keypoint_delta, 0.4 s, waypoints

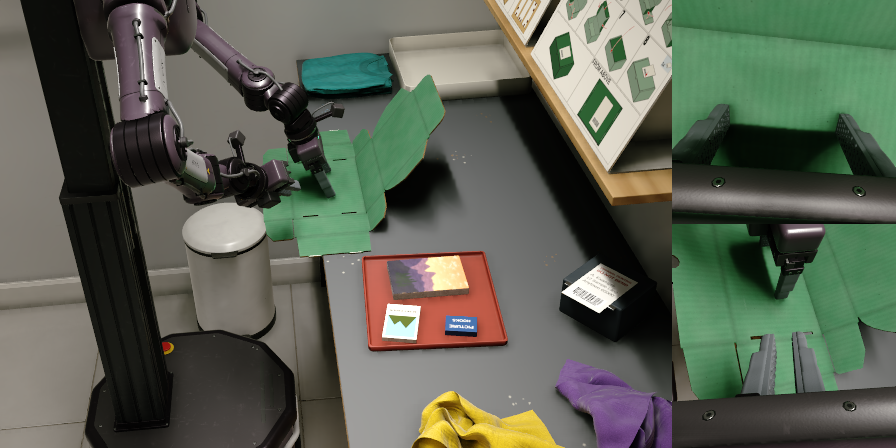R -129 965 1506, 48 56 68, 82 -57 -11, 13. L -60 1052 1672, 35 94 4, 10 0 -99, 90. Base. Camera 1870, -2 57 82, 100 4 0

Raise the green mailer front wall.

R425526547534501475524489484 L499508502497502499499501499 B500500500
